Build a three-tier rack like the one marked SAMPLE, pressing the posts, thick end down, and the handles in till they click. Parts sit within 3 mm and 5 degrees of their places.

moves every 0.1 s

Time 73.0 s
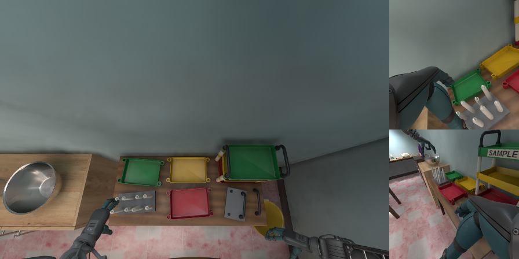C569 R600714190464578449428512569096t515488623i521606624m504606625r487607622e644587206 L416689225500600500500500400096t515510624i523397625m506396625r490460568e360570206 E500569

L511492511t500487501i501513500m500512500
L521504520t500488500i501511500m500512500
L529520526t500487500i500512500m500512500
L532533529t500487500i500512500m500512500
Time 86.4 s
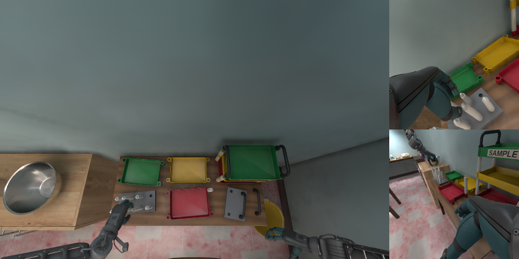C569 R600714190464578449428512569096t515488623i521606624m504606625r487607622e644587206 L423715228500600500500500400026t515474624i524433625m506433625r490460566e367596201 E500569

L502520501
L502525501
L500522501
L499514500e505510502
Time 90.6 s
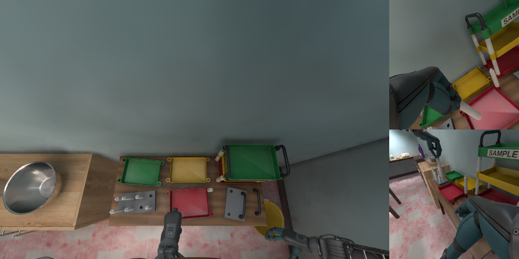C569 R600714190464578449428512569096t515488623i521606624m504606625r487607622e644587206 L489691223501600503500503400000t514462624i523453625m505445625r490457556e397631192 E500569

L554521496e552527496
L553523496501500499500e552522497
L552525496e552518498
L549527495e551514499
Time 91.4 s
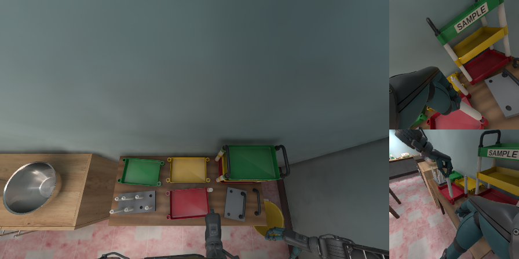C569 R600714190464578449428512569096t515488623i521606624m504606625r487607622e644587206 L527712220502600505500505400000t514462624i523453625m505444625r490457556e437644191 E500569

L504509500
hold
hold
hold
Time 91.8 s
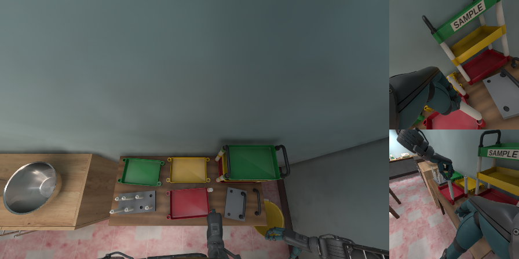C569 R600714190464578449428512569096t515488623i521606624m504606625r487607622e644587206 L528714220502600506500506400000t514462624i523453625m505445625r490457556e438644191 E500569

hold
L500502499499500503500
L499504499498500505500
L500503499498501504500
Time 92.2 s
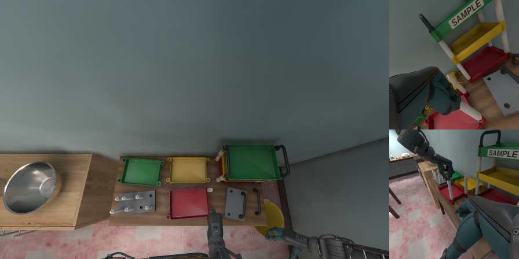C569 R600714190464578449428512569096t515488623i521606624m504606625r487607622e644587206 L528715220498600504500504400000t514462624i523453625m505445625r490457556e440644191 E500569

L500501500
L499500500500500501500
L500500500t499489496i501498500m500509495
hold
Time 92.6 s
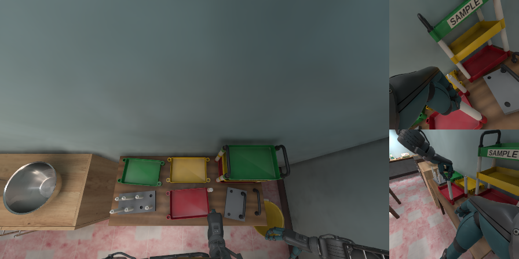C569 R600714190464578449428512569096t515488623i521606624m504606625r487607622e644587206 L528715220497600504500504400000t514462624i523453625m505445625r490457556e440644191 E500569

hold
L501502501t499493498m500506497
L501504501500500501500
L501505501m500508496
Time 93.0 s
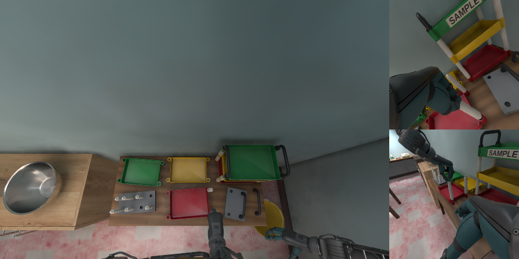C569 R600714190464578449428512569096t515488623i521606624m504606625r487607622e644587206 L528717220496600504500504400000t514462624i523453625m505444625r490457556e441644191 E500569

L501505500t499492497
L501506500
L500508500
hold
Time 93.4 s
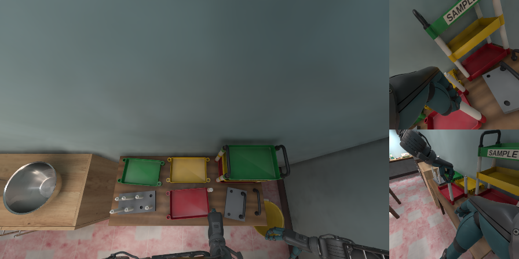C569 R600714190464578449428512569096t515488623i521606624m504606625r487607622e644587206 L528719220496600504500504400000t514462624i523453624m506444625r490457556e442644191 E500569

hold
L500500500
hold
L500501500
L500503500
L500507500
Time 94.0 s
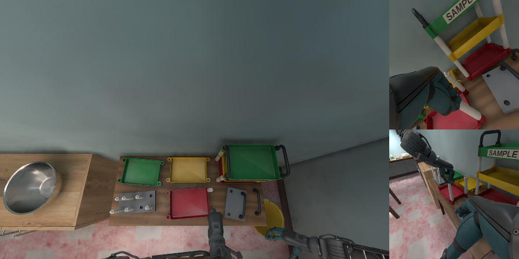C569 R600714190464578449428512569096t515488623i521606624m504606625r487607622e644587206 L528720220496600504500504400000t514462624i523453624m506444625r490457556e443644192 E500569

L498511500
L497514499
L495517498t500492497i501496501m500507497
L493520497t503490497i500501499m500504499
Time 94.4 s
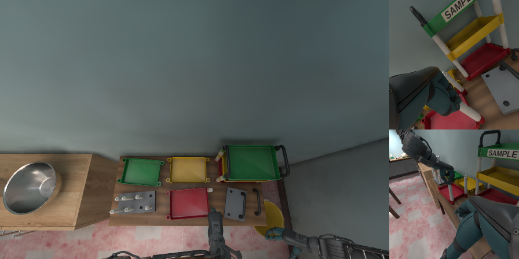C569 R600714190464578449428512569096t515488623i521606624m504606625r487607622e644587206 L529722220497600504500504400000t513464624i523455624m506446624r490457556e443644192 E500569

L492520497t503488497m500504499
L492519497
L494512497t503487496i500499500
L496504497e499502503
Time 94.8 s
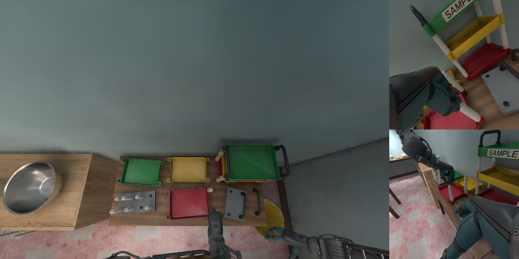C569 R600714190464578449428512569096t515488623i521606624m504606625r487607622e644588206 L529722220497600504500504400000t513464624i522456623m505446624r490457556e443644191 E500569

L497498498m500504499
L498493500
L500492500
Lt502489497m500506498
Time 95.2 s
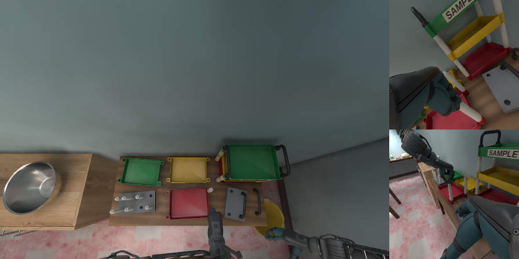C569 R600713190464578449428512569096t515488623i521606624m504606625r487607622e644587206 L528720220496600504500504400000t514463624i522455624m506444625r490457556e443644192 E500569

hold
Lt502488497i500501500m500507497
L500500500
L500504500
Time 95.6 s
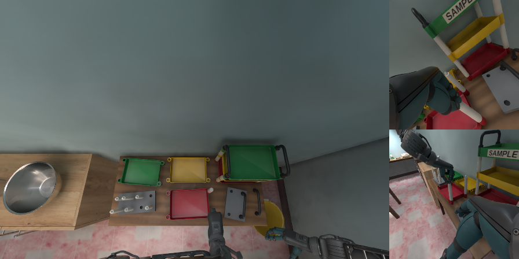C569 R600713190464578449428512569096t515488623i521606624m504606625r487607622e644587206 L528720220496600504500504400000t514462624i523455624m506444625r490457556e443644192 E500569

L500507500t502493498i499500500
L500506500
Lm500507497
Lt501492498m500506498
Lt501490497
Lt501492498m500505498
Lt501498499m500502499
Lt500501500i500499500m500499500
Lt500503500i500497501m500497500
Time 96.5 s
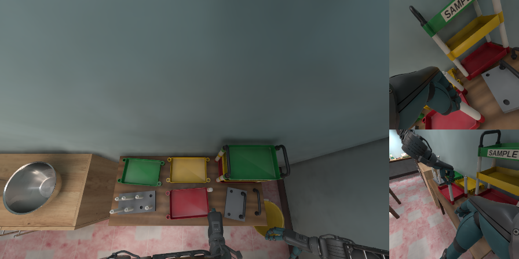C569 R600714190464578449428512569096t515488623i521606624m504606625r487607622e644587206 L528722220496600504500504400000t514464625i522454624m506444625r490457556e443644192 E500569

Lt501505500i500494501m500495500
Lt501510500i501477501m500486500r500502504
Lt501508500i501473499m500485500r500503506
Li502470498m500490500r500503507
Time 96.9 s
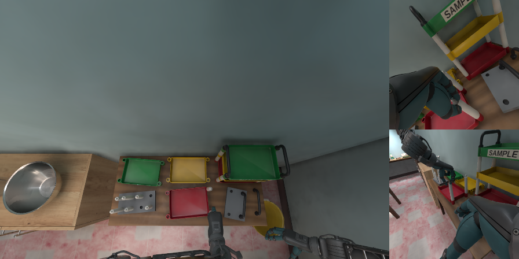C569 R600713190464578449428512569096t515488623i521606624m504606625r487607622e644587206 L528722220496600504500504400021t514472625i522440625m506431625r490459559e443644192 E500569

Li501480498m501500500r500501506
Li501500501m500504500
Li500508502m500504500
Li500510502r500500501
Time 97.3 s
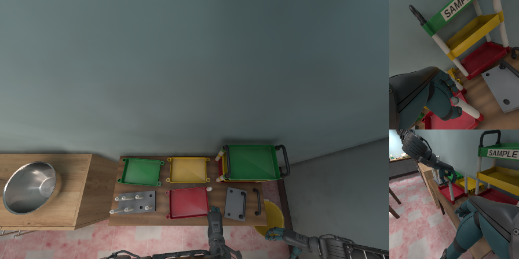C569 R600713190464578449428512569096t515488623i521606624m504606625r487607622e644587206 L528722220496600504500504400029t515474625i524427625m506432625r490460565e443644192 E500569

hold
hold
L500498500
L499491500
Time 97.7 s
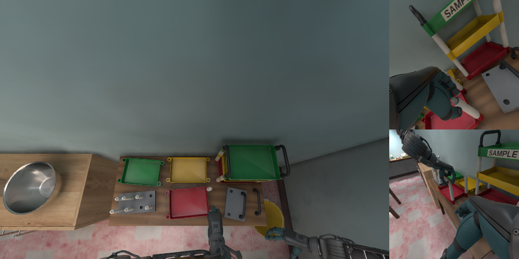C569 R600714190464578449428512569096t515488623i521606624m504606625r487607622e644587206 L528722220496600504500504400026t515474625i524433625m506432625r490460566e443644192 E500569

L496483500
L485479503
L472480506
L458484508500500500500e455496504
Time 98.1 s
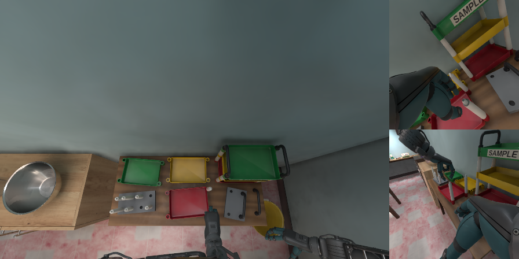C569 R600713190464578449428512569096t515488623i521606624m504606625r487607622e644587206 L523714221496600503500503400026t515474625i524433625m506432625r490460566e435644191 E500569

L450487509499500499500e449492506
L447490510e447488506
L447492510e448485505
L447494509e450482505
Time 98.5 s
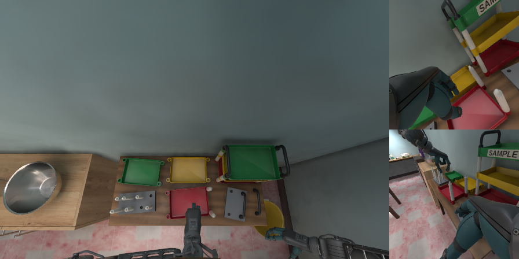C569 R600714190464578449428512569096t515488623i521606624m504606625r487607622e644587206 L502710225497600502500502400026t515474625i524433625m506432625r490460566e414639193 E500569

L447495509500500500500e451478506
L446497509e453475507
L446497510
L447498510500500499500
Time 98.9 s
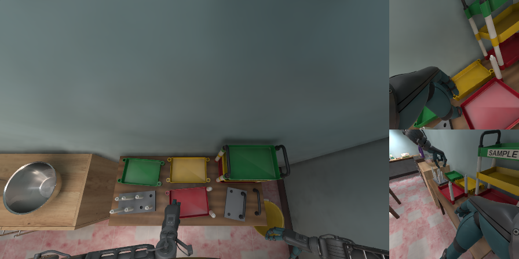C569 R600714190464578449428512569096t515488623i521606624m504606625r487607622e644587206 L480708229497600502500502400026t515474625i524433625m506432625r490460566e394629196 E500569

L447498509499500499500
L446499510
L447500510e466463511
L447501510
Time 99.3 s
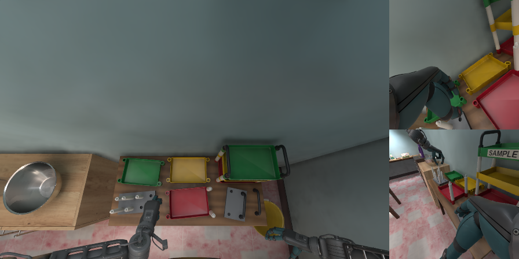C569 R600714190464578449428512569096t515488623i521606624m504606625r487607622e644587206 L458707233498600502500502400026t515474625i524433625m506432625r490460566e378615199 E500569

L447502510499500499500
L446502509
L446503509
L447504510
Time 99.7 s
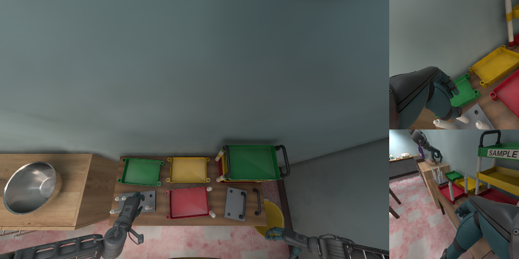C569 R600714190464578449428512569096t515488623i521606624m504606625r487607622e644587206 L436708237499600501500501400026t515474625i524433625m506432625r490460566e368599202 E500569

L447506510
L448509509499499500500
L451512508
L464514507500500499500
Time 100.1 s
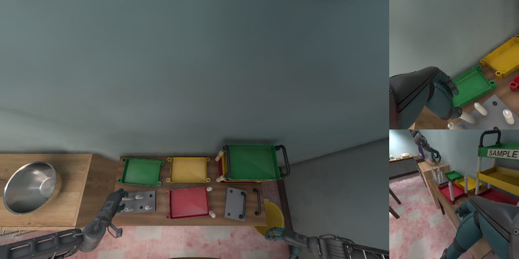C569 R600714190464578449428512569096t515488623i521606624m504606625r487607622e644587206 L415712240500600500500500400026t515474625i524433625m506432625r490460566e364589204 E500569

L478514505
L491510501500500500500
L497504500
hold
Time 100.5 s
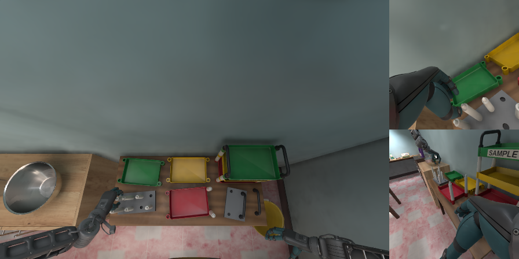C569 R600714190464578449428512569096t515488623i521606624m504606625r487607622e644587206 L408716242500600500500500400026t515474625i524433625m506432625r490460566e364589204 E500569

hold
L501510500
L501520500
L501525500
